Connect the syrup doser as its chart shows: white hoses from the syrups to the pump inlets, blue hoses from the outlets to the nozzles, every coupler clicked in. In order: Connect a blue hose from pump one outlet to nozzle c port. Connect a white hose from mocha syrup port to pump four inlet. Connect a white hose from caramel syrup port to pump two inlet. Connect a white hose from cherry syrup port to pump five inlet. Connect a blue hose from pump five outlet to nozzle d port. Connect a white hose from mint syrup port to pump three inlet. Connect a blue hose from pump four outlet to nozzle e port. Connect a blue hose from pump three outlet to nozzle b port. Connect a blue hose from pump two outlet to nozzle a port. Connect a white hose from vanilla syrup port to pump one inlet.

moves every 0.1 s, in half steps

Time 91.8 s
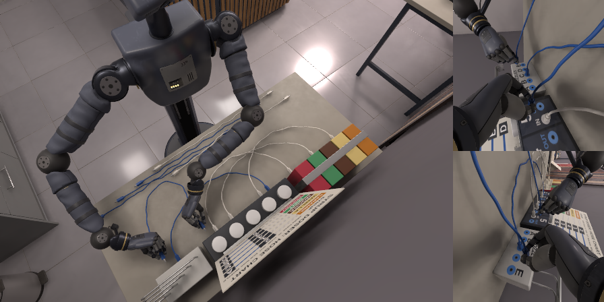C568 R436752240548560436580500559003t516535624i516561625m507545563r490543556l478541551e354693316 L472752268548560436580500560003t516466624i516441626m507455562r490457556l478458551e526710368

R506514497 L504516491t500490497i502511497
R502502500 Lt500495498i501506498
Lm500500502r500500501l500500501
Li501505498r500501502
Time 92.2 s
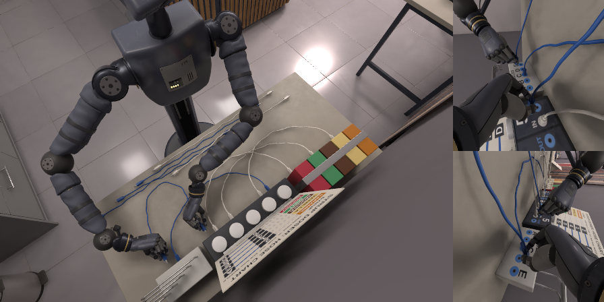C568 R436754240548560436581500559004t516535624i515561625m507545563r490543556l478541551e355694315 L473754267547561436580500560004t516467624i516440625m507455563r490457556l478458551e525710367

R500500500 Lt500492498i501506498m500500502l500501502
R502506498500500502500 L502506498t500491498i501508498l500501500
R505520493503498504500 L505518493502500502500m499500500r500500499
R510528488505498505500 L508526488503502504500m500500499l500499499
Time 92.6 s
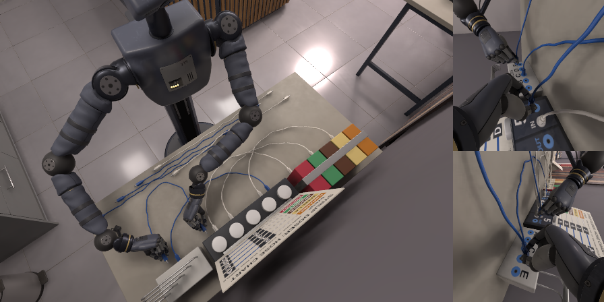C568 R437756239547561436580500560004t516535624i515561625m507545563r490543556l478541551e357695314 L473756266547561437580500560003t516466624i516440626m507455565r490458558l478459552e525711367

R512526486505500503500 L512524486503500504500t500492498
R512516486502500502500 L512516486
R510506488 L508506488t500493498i501507498l501500500
R508500490 L508500490t500494498
